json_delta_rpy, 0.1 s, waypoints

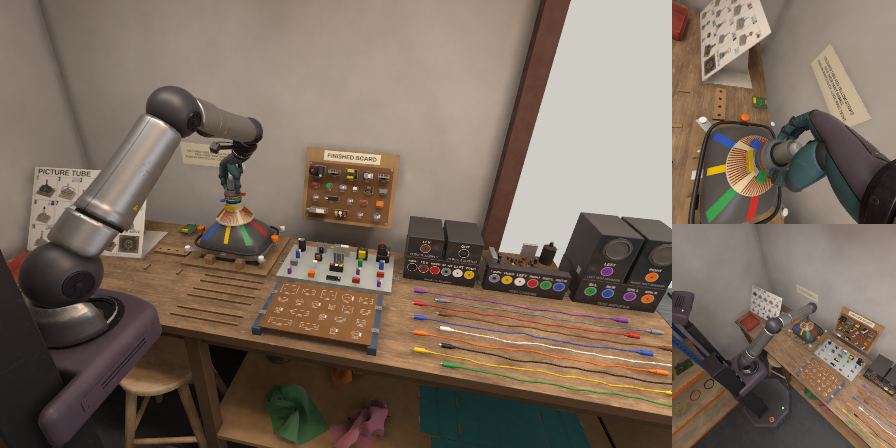R 687 3 253, -1 -1 -100, 55 84 -1, 42, tips 14 16 124, 24 73 125, 6 74 125, -9 40 59, -21 39 54. Base. Camera -336 -544 708, 87 16 -46, 20 -98 3

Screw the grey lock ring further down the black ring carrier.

{"arm": {"position": {"x": -0.1, "y": -1.7, "z": -0.7}, "rotation": {"roll": 0.0, "pitch": -0.4, "yaw": -36.1}, "grip": 0.29, "thumb": {"thumb_x": 2.1, "thumb_y": 23.6, "thumb_z": -4.2}, "index": {"index_x": -1.4, "index_y": -12.2, "index_z": -1.9}, "middle": {"middle_x": 0.1, "middle_y": -10.8, "middle_z": -3.1}, "ring": {"ring_x": -0.1, "ring_y": 1.0, "ring_z": -1.1}, "little": {"little_x": 0.2, "little_y": 0.5, "little_z": -0.6}}, "base": {"forward": 0.1, "left": -0.5, "turn_left": 0.0}}
